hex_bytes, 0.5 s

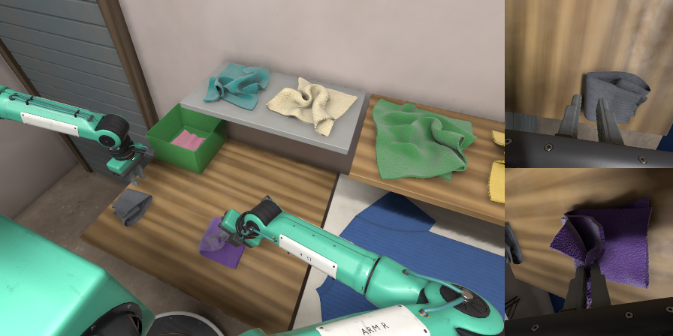R -84 725 370, -51 83 22, 77 56 -30, 7. L -383 692 558, 1 100 0, -41 0 -91, 20. Base. Camera 808, -1 75 66, 100 1 0

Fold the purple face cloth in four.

7E0A29866994807817EEA8048017FF800800800D06800800800
